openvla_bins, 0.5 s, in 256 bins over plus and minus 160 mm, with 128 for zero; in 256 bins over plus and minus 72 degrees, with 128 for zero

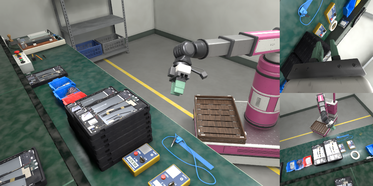R 151 -6 884, -20 95 -25, 24 -20 -95, 23. Camera 715, -8 -82 -56

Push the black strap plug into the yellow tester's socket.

127 173 123 155 78 147 62
